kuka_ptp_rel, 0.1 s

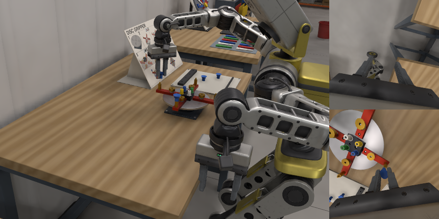R joints 111 20 -107 73 -68 87 95, 519 -98 146, -1 0 -100, 70 71 -1, 18. L joints 82 137 -68 115 -77 103 -108, 107 548 162, 0 0 -100, 100 1 0, 61. Torso joints 335. Base. Camera 12 1158 662, 32 -83 -45, -92 -38 5

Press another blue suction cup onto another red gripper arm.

R: PTP_REL {A1 -0.30, A2 0.01, A3 -0.05, A4 0.20, A5 -0.19, A6 -0.46, A7 0.18}
R: GRIP(0.0)
